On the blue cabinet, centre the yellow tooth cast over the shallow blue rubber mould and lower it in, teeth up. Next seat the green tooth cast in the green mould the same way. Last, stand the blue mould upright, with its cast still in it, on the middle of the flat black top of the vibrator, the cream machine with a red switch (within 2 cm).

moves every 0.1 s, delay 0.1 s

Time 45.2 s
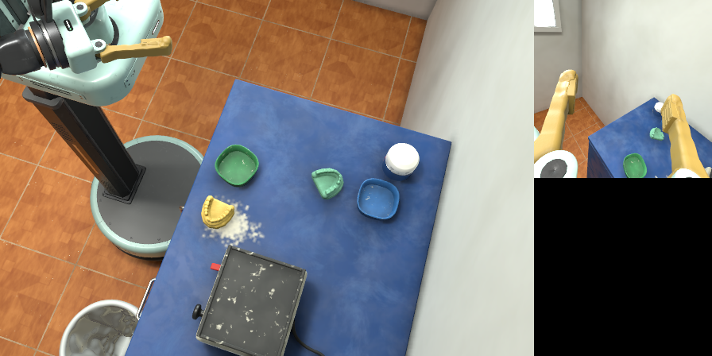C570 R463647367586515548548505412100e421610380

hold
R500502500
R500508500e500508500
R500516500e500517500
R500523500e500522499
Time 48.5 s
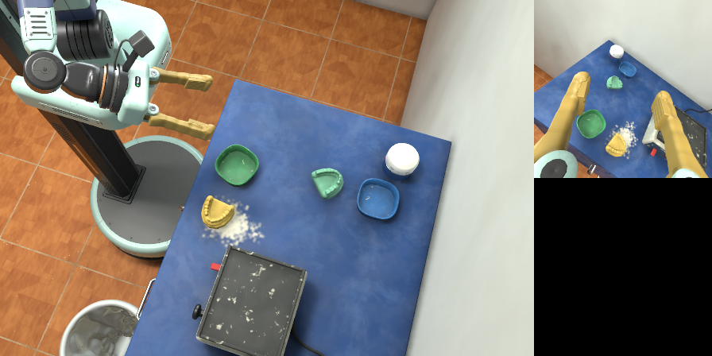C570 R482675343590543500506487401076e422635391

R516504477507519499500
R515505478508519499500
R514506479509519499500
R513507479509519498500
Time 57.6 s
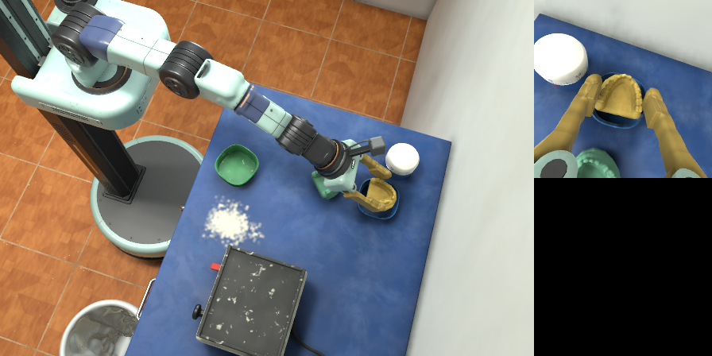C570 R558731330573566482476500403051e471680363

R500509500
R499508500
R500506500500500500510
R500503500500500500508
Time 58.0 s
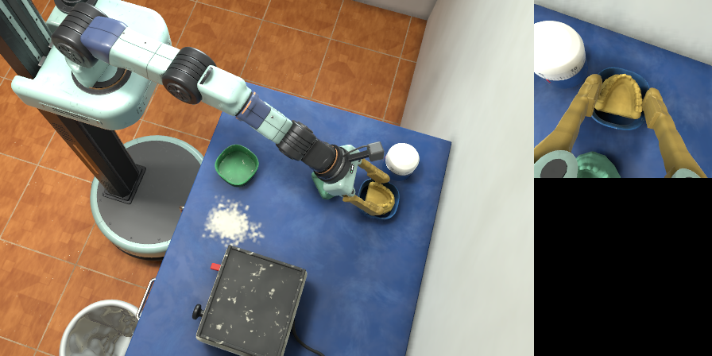C570 R558735330573566482476500403051e471682362

hold
hold
hold
hold
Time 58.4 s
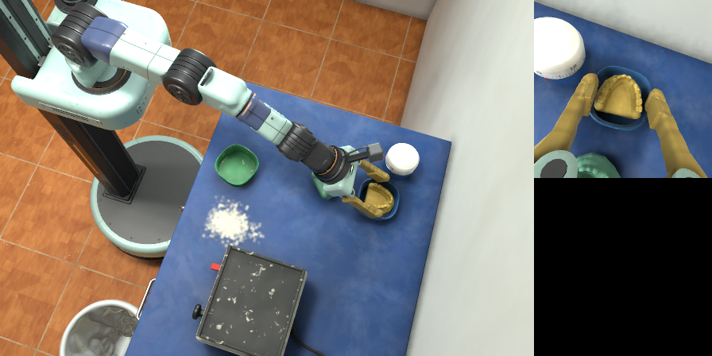C570 R558735330573566482476500403059e471683362

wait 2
R500492500500499500504
R499485500500498501509
R493483502500494502500
R487484505501489503513
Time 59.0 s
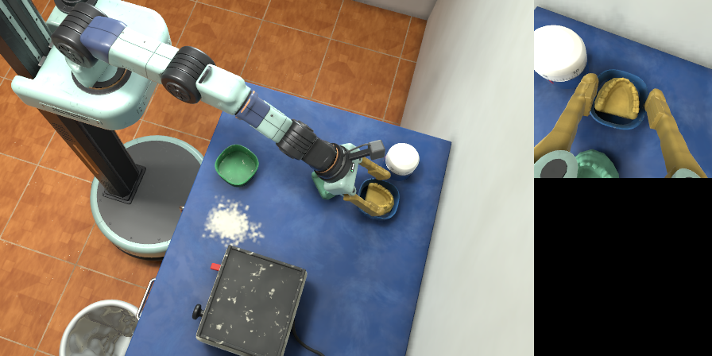C570 R557730330573567485480500402059e470679362

R482487507501484505500
R479491509501482506509
R477495509500481506500
R477497509500481506500
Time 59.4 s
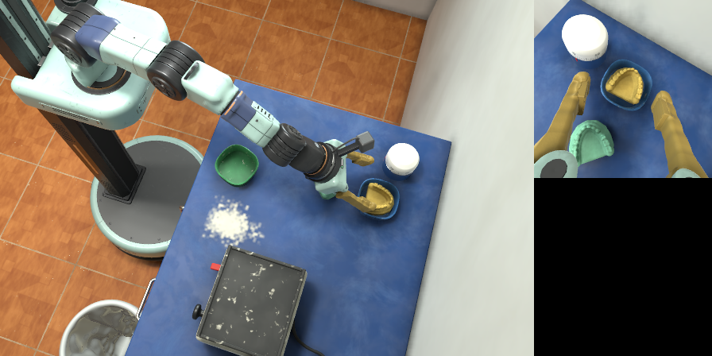C570 R550726333570571501501500400075e467673359

R477499509499481506500
R477500509499481506500
R477502509499483506500
R479503508499486505500
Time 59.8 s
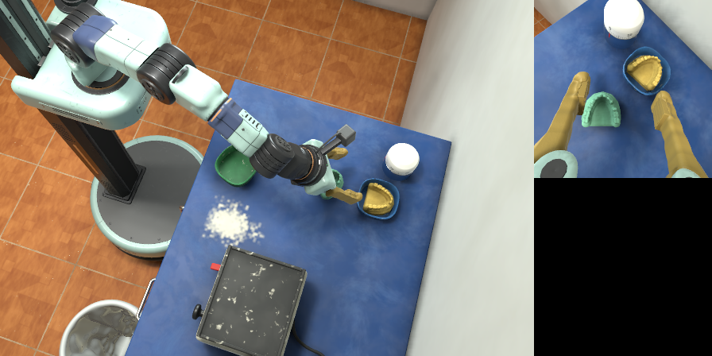C570 R540726337560577519531499405075e464670356

R483504506499490504500
R488503504499494502500
R494502502500497501500
R498501501
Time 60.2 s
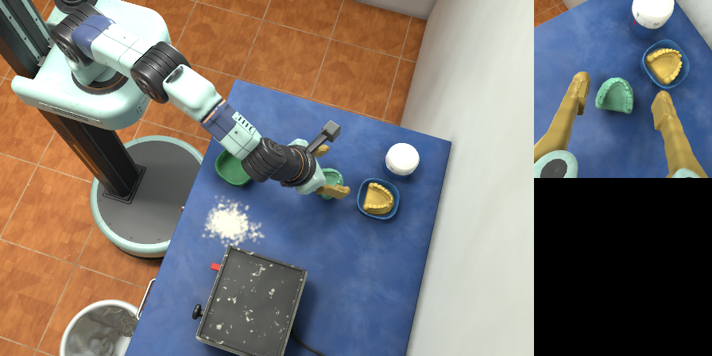C570 R534727339556579524540499408075e463669356

hold
hold
R500507499
R499513499
R499518499
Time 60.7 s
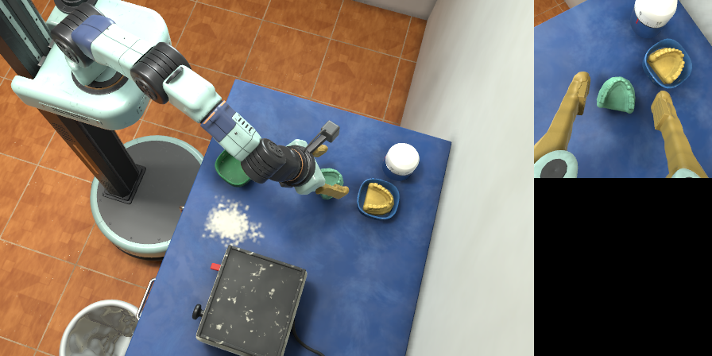C570 R534729339555580524540500409075e463670355

R500519500
R500516500
R500510500
R499505500
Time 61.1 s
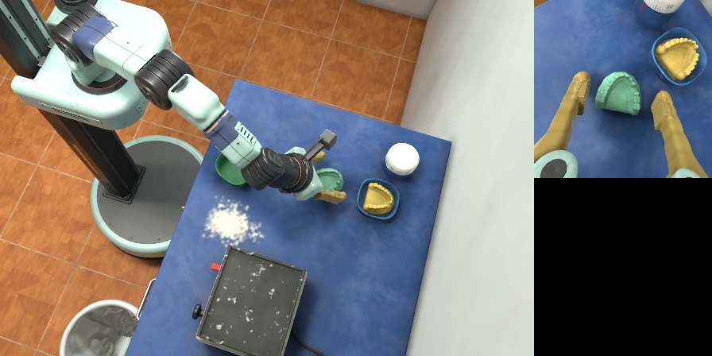C570 R534735339555580525540500409075e464672355

hold
hold
R500500500500499500466
hold
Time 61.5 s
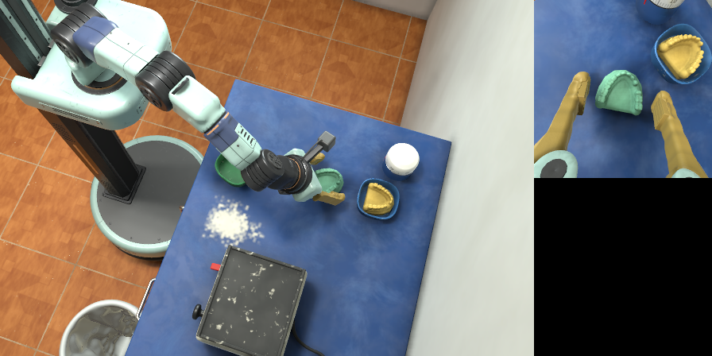C570 R534737339555580524541500409075e464673354

hold
hold
hold
hold
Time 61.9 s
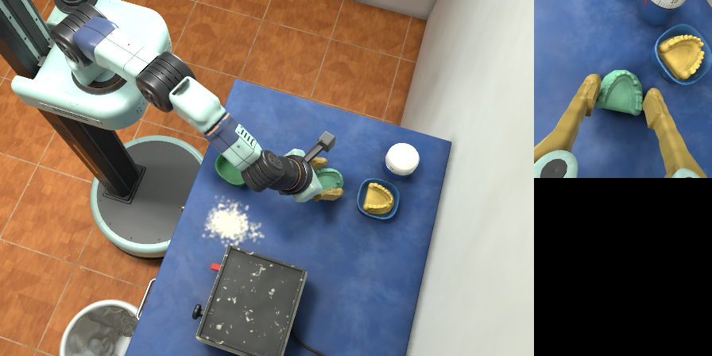C570 R534737339555580525541500409051e464673354

hold
hold
R500492500500501500500
R498484500500502500500
R490481502500503500500
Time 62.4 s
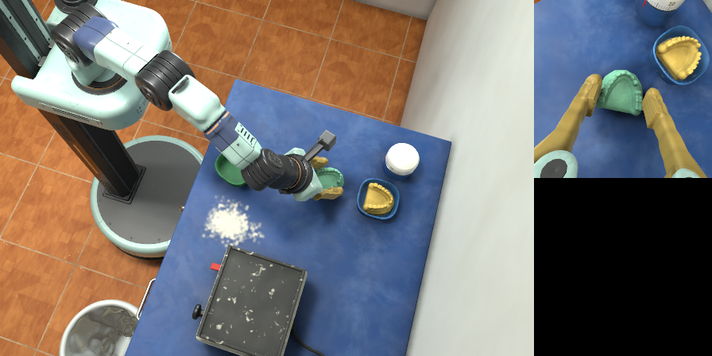C570 R534734339555580524540500408050e463670355

R480482503500505500500
R470484505500507500500
R462487507500508501500
R456491508500511501500
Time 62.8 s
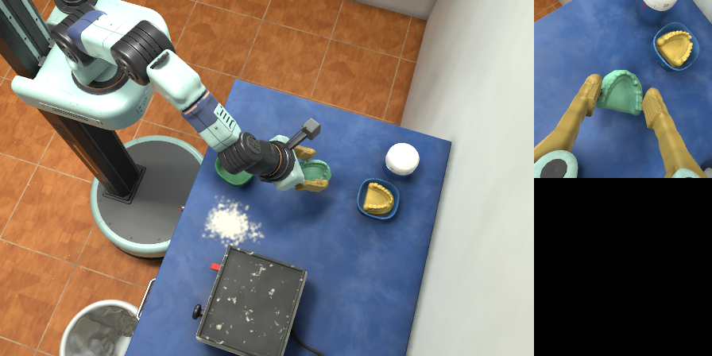C570 R522727341558579518531499405050e455654359

R451494509501513501500
R447498509501513501500
R446502509501512501500
R452505509500510501500
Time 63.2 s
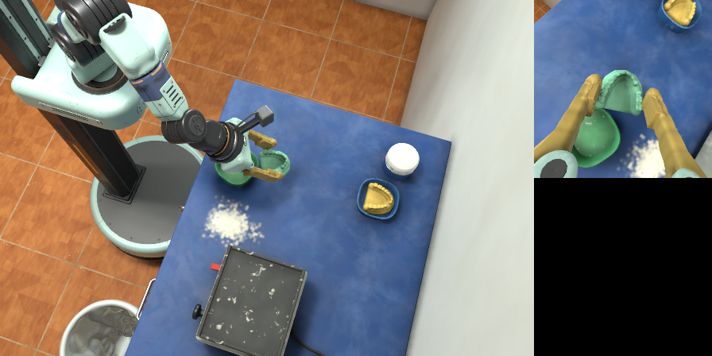C570 R501725344561579507512500401050e441642366

R461507507500508501500
R473507505500505501500
R484506503501503501500
R493504501
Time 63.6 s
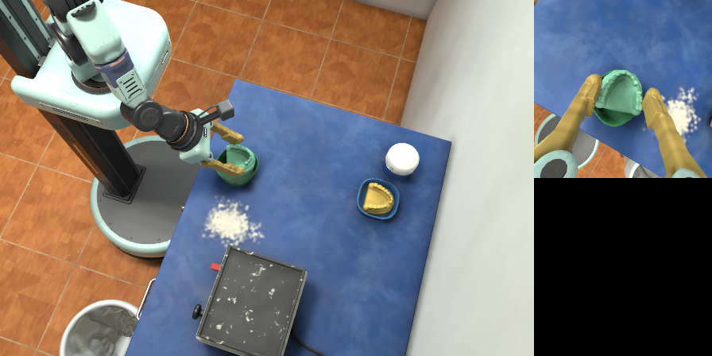C570 R488727347561580502503500400050e435639369

hold
R500500500
hold
R500500500
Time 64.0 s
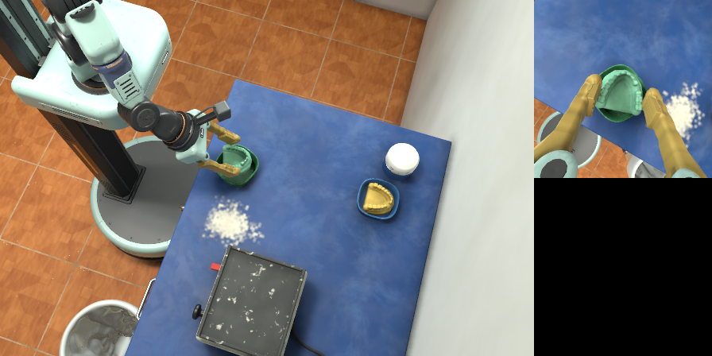C570 R488728347560580502503500400050e435639369

R502505500
R504510500
R503513500
R501514500
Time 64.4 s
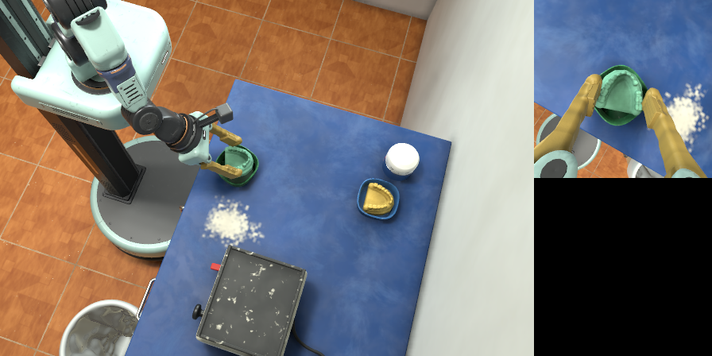C570 R489731347560580502503500400050e437640368

R500511500
R500508500500500500510
R500504500500500500508
hold
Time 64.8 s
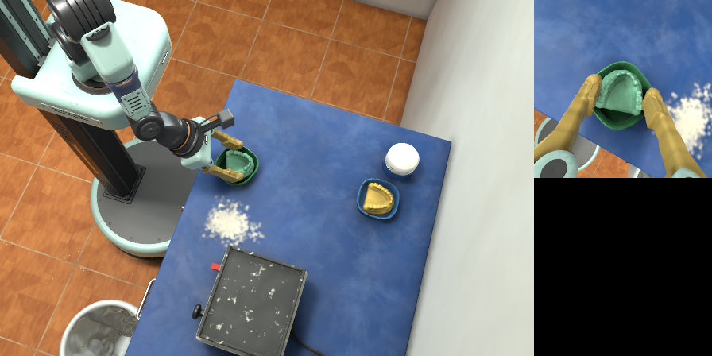C570 R489735347560580502503500400050e440643364

hold
hold
hold
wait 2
R500495500500500500509
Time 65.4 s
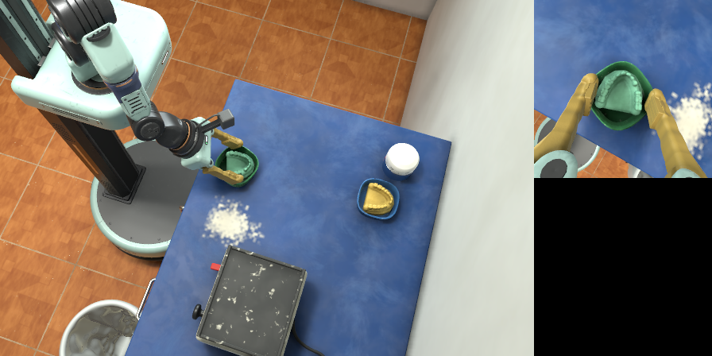C570 R489735347560580502503500400059e440643364

R502488500500500500518
R511482497500501498500
R523479493500501496527
R538481489500501494500
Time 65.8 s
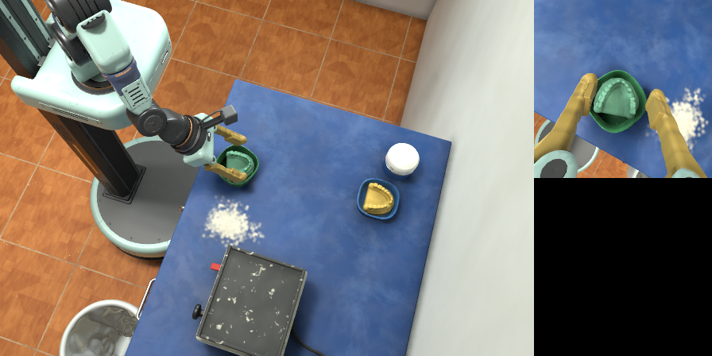C570 R494728345562578501502500400080e439641367

R549485486500501492515
R554490484500501490500
R555492484500501489500
R555494484499502488500
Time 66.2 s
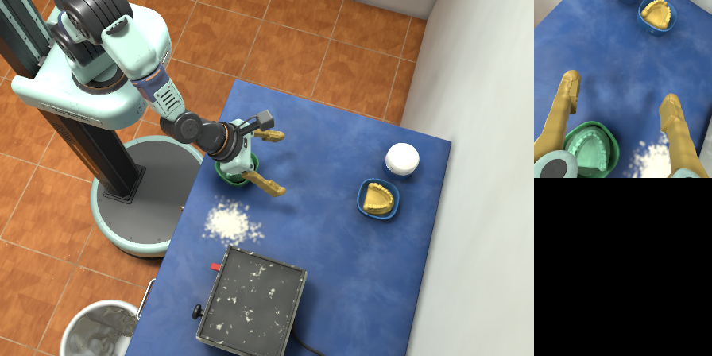C570 R516724339571570501501500400095e447646364

R556495484499502488500
R556497485500502488500
R556498486500502488500
R555501487499501489500
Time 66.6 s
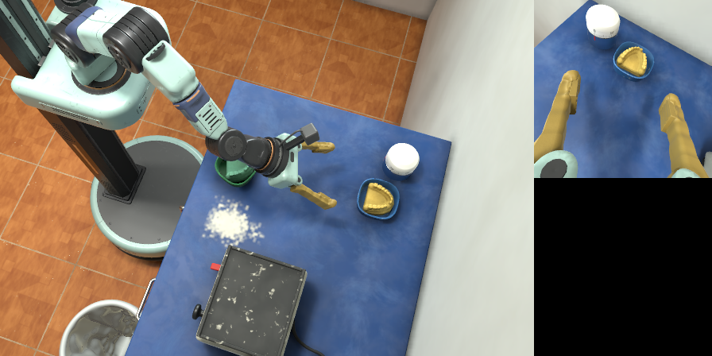C570 R536723334580560499499500400095e456655360

R551504489499501491500
R541506492500501493500
R530506494500501495500
R518505495
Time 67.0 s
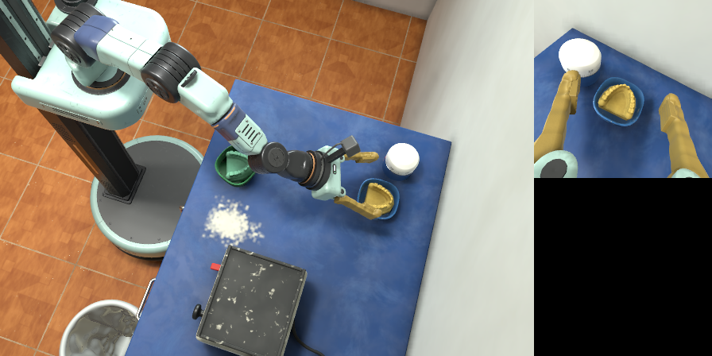C570 R557725330587550499498500400095e467675357

R510503497499501498500
hold
R501501499
R500501499
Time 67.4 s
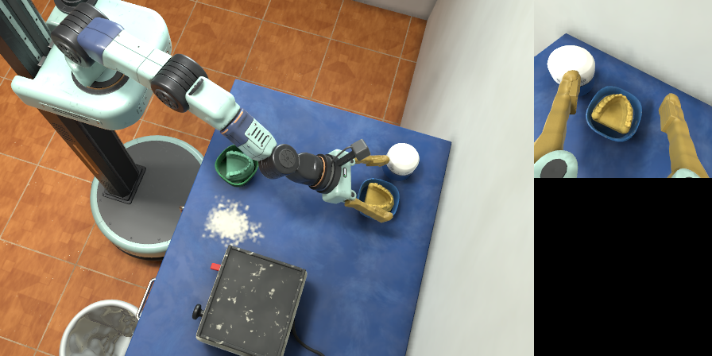C570 R559725330587549498498500400095e468679357

hold
R500501499
R500505499
R501511499
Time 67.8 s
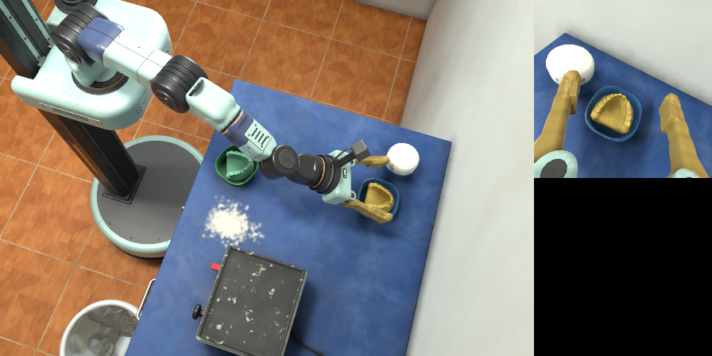C570 R560726330587549498497500400095e468680357

R501518499
R500522500
R500521500500501500500
R500517500
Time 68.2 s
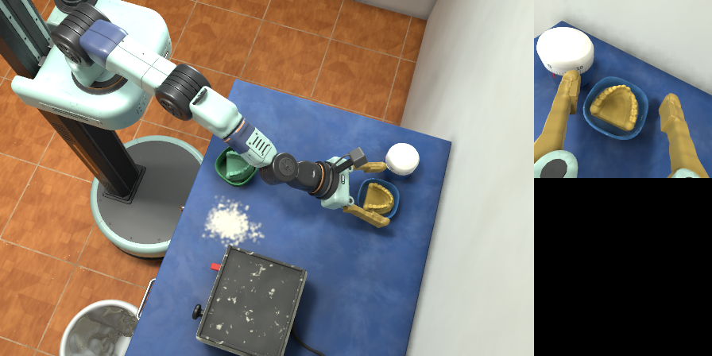C570 R560734329587549497497500400095e469685357

R500512500
R500508500
R500505500
hold
